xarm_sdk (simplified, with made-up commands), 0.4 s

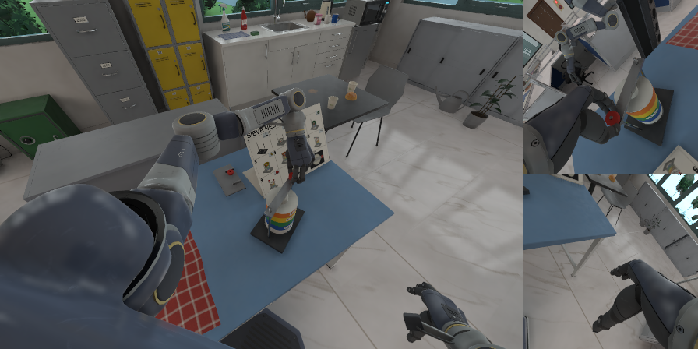R 353 -267 902, 0 1 -100, 100 0 0, 96, tips 15 -12 123, 21 102 125, 4 107 125, -12 107 122, -28 105 102. L 532 164 1019, -1 0 -100, 68 73 -1, 24, tips 15 -29 124, 24 -67 125, 7 -68 125, -10 -43 56, -22 -42 51. Base. Head 30 48. Camera 101 39 1510, 58 33 -75, 50 -87 0
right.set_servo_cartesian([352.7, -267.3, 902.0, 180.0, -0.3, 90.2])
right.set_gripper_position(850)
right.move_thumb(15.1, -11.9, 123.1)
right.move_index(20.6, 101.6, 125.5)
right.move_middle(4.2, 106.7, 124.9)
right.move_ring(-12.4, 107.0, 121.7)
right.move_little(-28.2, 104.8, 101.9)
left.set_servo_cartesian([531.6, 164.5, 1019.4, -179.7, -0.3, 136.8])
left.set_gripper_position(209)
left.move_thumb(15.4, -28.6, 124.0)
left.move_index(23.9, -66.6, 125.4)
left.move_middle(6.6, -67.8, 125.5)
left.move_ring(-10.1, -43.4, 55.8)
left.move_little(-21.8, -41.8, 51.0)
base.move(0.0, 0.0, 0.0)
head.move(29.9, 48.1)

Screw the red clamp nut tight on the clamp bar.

right.set_servo_cartesian([352.7, -267.0, 901.9, 180.0, -0.4, 90.2])
right.move_thumb(15.0, -12.0, 123.4)
right.move_index(20.9, 105.7, 123.4)
right.move_ring(-12.5, 107.2, 122.1)
right.move_little(-28.2, 104.9, 101.2)
left.set_servo_cartesian([532.2, 164.3, 1019.7, -180.0, -0.1, 135.4])
left.set_gripper_position(171)
left.move_thumb(16.3, -28.6, 124.0)
left.move_index(23.9, -65.6, 125.5)
left.move_middle(6.9, -67.8, 125.4)
left.move_ring(-10.2, -43.7, 55.5)
left.move_little(-21.2, -40.9, 51.7)
base.move(0.1, -0.2, 0.0)
